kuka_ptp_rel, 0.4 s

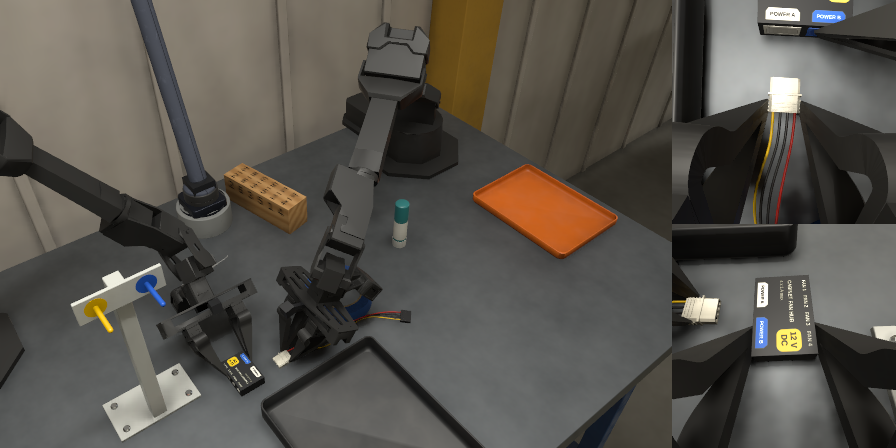R joints 72 24 117 -71 50 -55, 326 -125 14, 76 -1 -65, 1 -100 3, 39. L joints 54 42 71 24 48 129, 359 -46 15, -4 -47 -88, -100 3 3, 22. Camera 866 -344 777, -60 45 -66, 60 80 0

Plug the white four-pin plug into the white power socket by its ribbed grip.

R: PTP_REL {A1 -0.03, A2 -0.01, A3 0.04, A4 -0.43, A5 -0.44, A6 -0.10}
R: GRIP(29.0)
L: PTP_REL {A1 0.23, A2 0.59, A3 -0.99, A4 -0.23, A5 0.01, A6 0.39}
L: GRIP(12.0)
